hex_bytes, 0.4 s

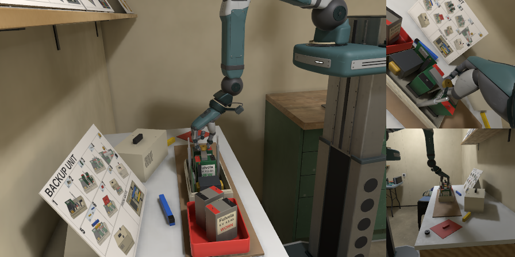R 15 444 1014, -1 100 2, -96 -1 -28, 9, tips 13 30 124, 18 64 126, 7 44 69. Camera 587, -2 35 94, 100 5 0

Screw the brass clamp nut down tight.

801800800800800800D967E67158337D98E2833800800800
